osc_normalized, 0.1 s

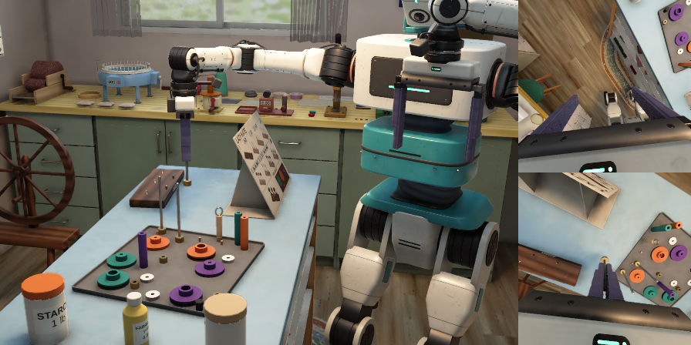R 349 -526 941, 0 0 -100, 73 68 0, 5. L 410 161 1101, 0 0 -100, 0 -100 0, 128. Base. Camera 1489 536 1419, -77 -55 -32, -59 81 1

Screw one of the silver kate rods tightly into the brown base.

[-0.084, -0.122, -0.022, 0.006, -0.009, -0.049, 0.99, 0.000, 0.000, 0.000, 0.000, 0.000, 0.000, -1.00, 0.000, 0.000, 0.000]
